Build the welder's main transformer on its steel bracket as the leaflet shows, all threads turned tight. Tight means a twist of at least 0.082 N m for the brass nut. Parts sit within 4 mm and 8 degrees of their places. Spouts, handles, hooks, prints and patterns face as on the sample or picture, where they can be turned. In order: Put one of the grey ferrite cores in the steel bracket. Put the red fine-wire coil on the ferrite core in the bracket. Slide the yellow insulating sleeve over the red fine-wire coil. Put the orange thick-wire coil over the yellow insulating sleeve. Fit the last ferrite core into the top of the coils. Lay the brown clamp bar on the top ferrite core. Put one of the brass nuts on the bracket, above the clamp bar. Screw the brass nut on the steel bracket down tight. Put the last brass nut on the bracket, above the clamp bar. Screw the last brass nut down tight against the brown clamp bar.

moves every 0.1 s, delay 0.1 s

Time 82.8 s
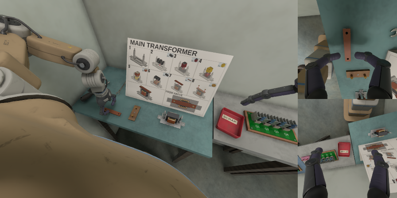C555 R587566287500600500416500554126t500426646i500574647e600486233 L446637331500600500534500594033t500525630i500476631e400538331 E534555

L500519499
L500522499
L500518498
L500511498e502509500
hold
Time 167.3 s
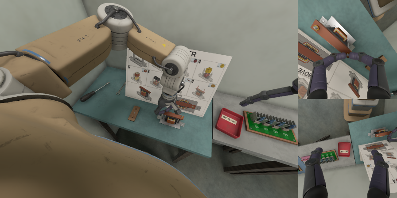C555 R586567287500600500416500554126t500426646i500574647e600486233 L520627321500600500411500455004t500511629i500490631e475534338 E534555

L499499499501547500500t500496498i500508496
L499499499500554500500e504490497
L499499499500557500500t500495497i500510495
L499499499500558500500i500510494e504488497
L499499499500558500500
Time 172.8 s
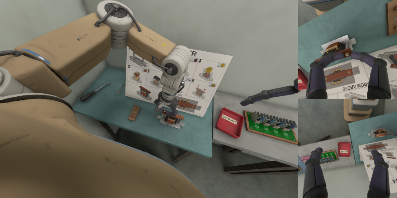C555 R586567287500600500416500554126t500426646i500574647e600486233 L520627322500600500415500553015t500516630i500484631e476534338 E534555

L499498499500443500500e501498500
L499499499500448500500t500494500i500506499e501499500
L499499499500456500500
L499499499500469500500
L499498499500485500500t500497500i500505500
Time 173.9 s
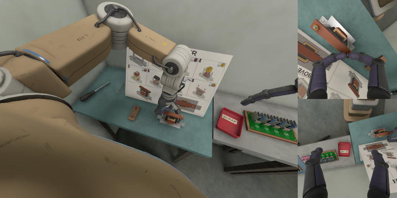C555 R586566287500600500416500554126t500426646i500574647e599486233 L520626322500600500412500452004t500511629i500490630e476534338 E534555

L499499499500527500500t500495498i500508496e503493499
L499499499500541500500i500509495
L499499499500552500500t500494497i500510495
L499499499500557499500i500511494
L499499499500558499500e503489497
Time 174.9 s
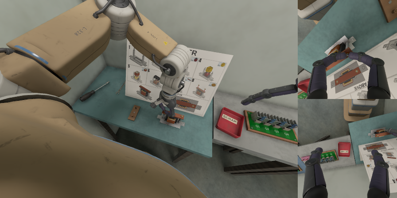C555 R586566287500600500416500554126t500426646i500574647e599485233 L520626322500600500450500587004t500511630i500490631e478525336 E534555

L499499499500558500500
L499499499501558500500e508490493
L499499499500558500500
L499499499500557500500e502496498
L499499499500557500500e499502501
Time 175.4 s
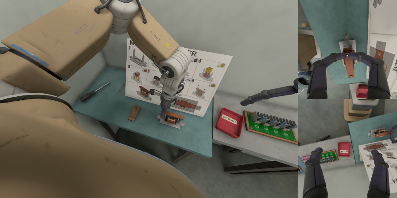C555 R586567287500600500416500554126t500426646i500574647e600486233 L520627322500600500549500587004t500511630i500490631e481520333 E534555

L499499499500558500500
L499499499500556500500e501502500
L499499499500557499500
L499499499500558499500e499502501
L499499499501558500500e501502500
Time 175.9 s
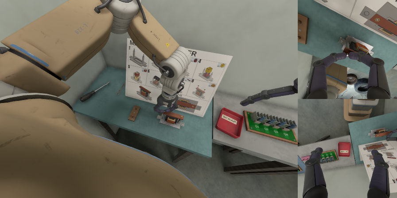C555 R586567287500600500416500554126t500426646i500574647e600486233 L520627322500600500600500505004t500511630i500490631e481520333 E534555

L499499499500557500500e501503500
L499499499500557500500e500500500
L499499498500557500500e499502501
L499499498500557500500
L499499498500556500500t500494497i500509495
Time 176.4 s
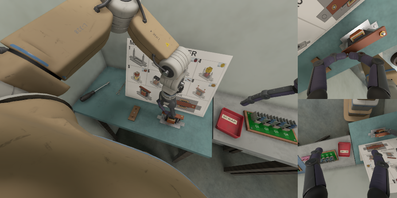C555 R586566287500600500416500554126t500426646i500574647e600486233 L520627322500600500556500417004t500511630i500490631e481520333 E534555

L499499498500549500500t500498499i500503498
L499499499500538500500t500501500i500499500
L499499499500522500500t500504500i500497500
L499499499t500506500i500495500
hold
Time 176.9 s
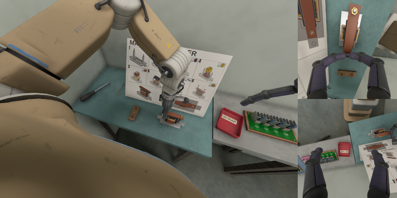C555 R586566287500600500416500554126t500426646i500574647e600486233 L520627322500600500485500401006t500511630i500489631e483517331 E534555

hold
L499499499500486500500
L499499499500471500500
L499499499500457499500
L499499500500449500500
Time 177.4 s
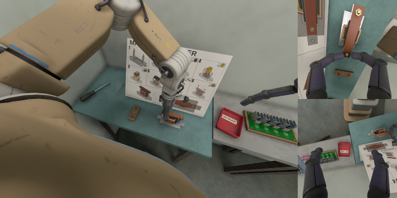C555 R586566287500600500416500554126t500426646i500574647e600486233 L520627321500600500503500400015t500516630i500485631e482518332 E534555

L499499500500443500500
L499498499500442500500
L499498499500442500500
L499499499500443500500
L499499499500444500500
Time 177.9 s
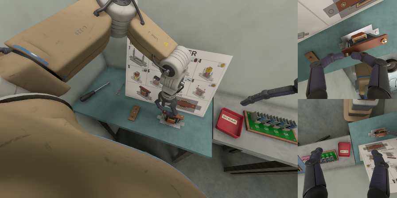C555 R586566287500600500416500554126t500426646i500574647e600486233 L520627322500600500584500446015t500516630i500485631e479524335 E534555

L499499499500444500500
L499499499500443500500
L499499499500442500500e499508501
L499499499500443500500
L500499499500443501500
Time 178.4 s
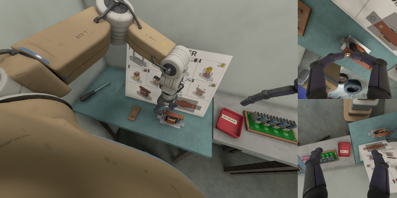C555 R586567287500600500416500554126t500426646i500574647e600486233 L520627322500600500590500543015t500516630i500485631e476530337 E534555

L499499499500443501500
L500499499500444500500e500505501
L499499499500443500500e500501500
L499499499500443500500
L499498499500443500500e500500500
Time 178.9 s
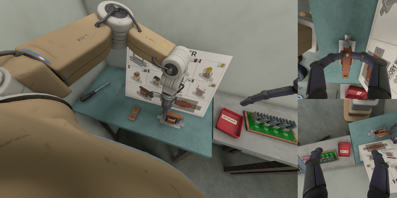C555 R586567287500600500416500554126t500426646i500574647e600486233 L520627322500600500511500599015t500516630i500485631e476533338 E534555

L499498499500443500500
L499498499500443500500e501496499
L499499499500442500500
L499499499500442500500e501501500
L499499499500442500500e501501500
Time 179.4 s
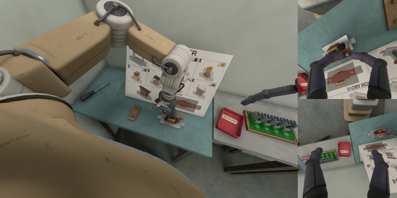C555 R586566287500600500416500554126t500426646i500574647e599486233 L520626322500600500422500562015t500516630i500485631e476533338 E534555

L499499499500442500500
L499500499500445500500t500494500i500505500e501500500
L499498499500451500500
L499498499500463500500i500505500e501499500
L499499499500478500500t500496500i500505500
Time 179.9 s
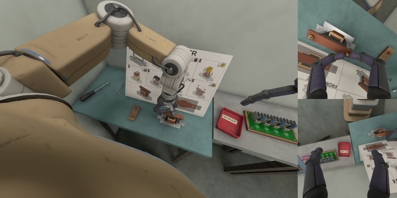C555 R586566287500600500416500554126t500426646i500574647e600486233 L520627322500600500405500470008t500512630i500487631e476533338 E534555

Li500501500
L499499499t500501500i500502499
Lt500499498i500506497
L499500499500503500500
L499499499500514500500t500497498i500506497
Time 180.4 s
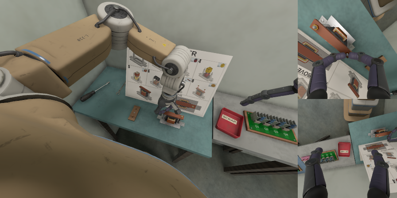C555 R586567287500600500416500554126t500426646i500574647e600486233 L520627322500600500412500452004t500511630i500490631e476534338 E534555

L499499499500527500500
L499499499500542500500
L498499499500552500500t500496498i500507497e504490497
L498499499500557500500i500508496
L499499499500556500500
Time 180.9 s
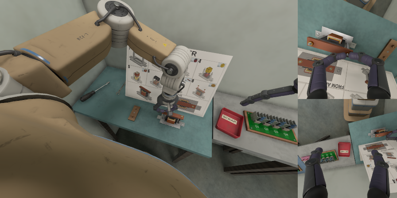C555 R586566287500600500416500554126t500426646i500574647e600486233 L520627322500600500400500505004t500511630i500490630e477531337 E534555

L499499499500557500500t500495497i500509495
L498499499500558500500e505488496
L498499499500557500500t500494496i500511494
L498499499500558500500
L499499499500557500500t500493496i500512493
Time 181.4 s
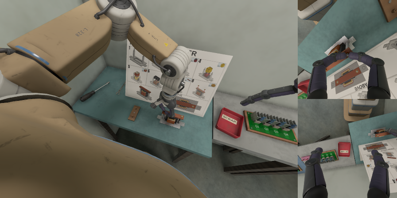C555 R586566287500600500416500554126t500426646i500574647e600486233 L520627322500600500452500587004t500511630i500490631e479526335 E534555

L499499499500557500500e507490494
L499499499500557499500
L499499499500557499500
L499499499500557500500e502497498
L499499499501558500500e500500500
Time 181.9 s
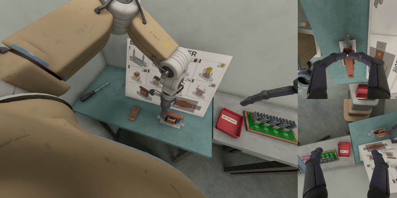C555 R586567287500600500416500554126t500426646i500574647e600486233 L520627322500600500548500588004t500511630i500490631e481521333 E534555

L499499499500558500500
L499499499500557500500e501503500
L499499499500557500500
L499499499500558499500e499502501
L499499499500558499500e500501500
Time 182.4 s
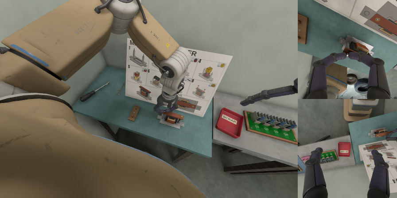C555 R586567287500600500416500554126t500426646i500574647e600486233 L520627322500600500600500505004t500511630i500490631e481520333 E534555

L499499499500558500500e500503501
L499499499501558500500
L499499499500558500500e501502500
L499499499500558500500
L499499499500555500500t500494497i500509495
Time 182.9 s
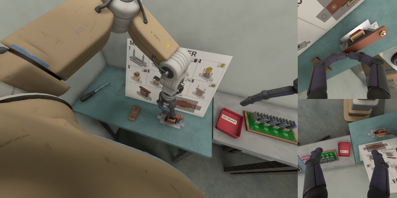C555 R586567287500600500416500554126t500426646i500574647e600486233 L520627322500600500555500417004t500511630i500490631e481520333 E534555

L499499498500548500500t500498499i500503499
L499499498500538500500t500501500i500499500
L499499499500522500500t500504500i500497500
L499499499t500506500i500495500
hold
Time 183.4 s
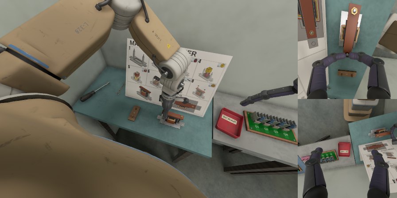C555 R586567287500600500416500554126t500426646i500574647e600486233 L520627321500600500485500401006t500512630i500489631e483517331 E534555

Lt500502500
L499499499500497500500
L499499499500487500500
L499498500500473500500
L499498500500459499500
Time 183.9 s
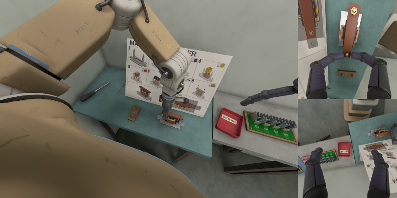C555 R586567287500600500416500554126t500426646i500574647e600486233 L520628321499600500491500400014t500516630i500485631e483518331 E534555

L499499499500449499500
L499499499500446500500
L500499499500443500500
L500499499500444500500
L499499499500443500500
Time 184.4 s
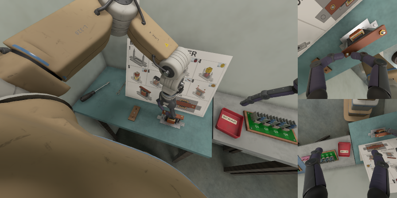C555 R586567287500600500416500554126t500426646i500574647e600486233 L520627322500600500570500428014t500516630i500485631e480523334 E534555

L499498499500444500500
L499499499500443500500
L499499499500444500500
L499499499500444500500
L499499499500444500500
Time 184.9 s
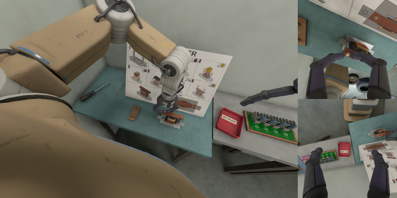C555 R586567287500600500416500554126t500426646i500574647e600486233 L520627322500600500598500521014t500516630i500485631e477529337 E534555

L499499499500443501500e500508501
L499498499500444501500
L500498499500445500500t500494500i500505500
L499499499500452500500e500501500
L499499499500463500500i500505500
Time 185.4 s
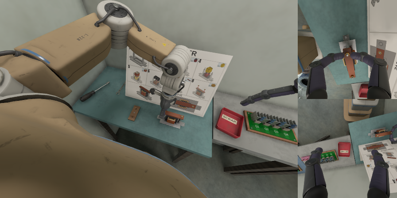C555 R586566287500600500416500554126t500426646i500574647e600486233 L520627322500600500536500593013t500515630i500485631e476534338 E534555

L499498499500479500500t500496500i500506500
Lt500502500i500501499
L499499499500499500500t500495496i500510493
Lt500488491i500520485
L499499499500502500500t500483487i500526478
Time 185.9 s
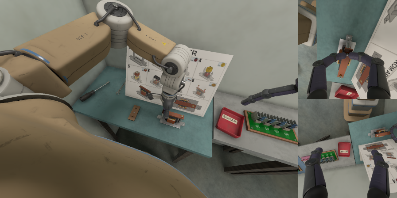C555 R586566287500600500416500554126t500426646i500574647e599485233 L520626322500600500502500600004t500511630i500490631e476533338 E534555

L499499499500515500500i500526479
L499499499500530500500t500482487i500527478
L499499499500542500500e504489498
L499499499500549500500
L499499499501551500500
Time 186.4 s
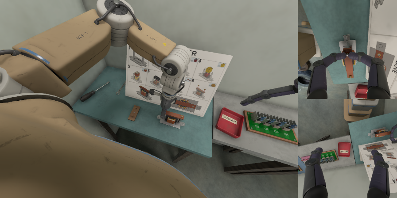C555 R586567287500600500416500554126t500426646i500574647e600486233 L520628322500600500546500589004t500510630i500490631e476532337 E534555

L499499499500550500500
L499499499500539500500
L499499499500524500500
L499499499500518499500
L499499499500516499500
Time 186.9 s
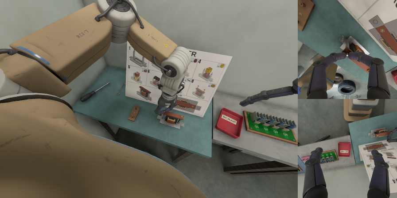C555 R586567287500600500416500554126t500426646i500574647e600486234 L520628322500600500591500541004t500510630i500490631e478528336 E534555

L499499499500516500500
L499499499501516500500
L499499499500517500500
L499499499500517500500
L499499499500517500500
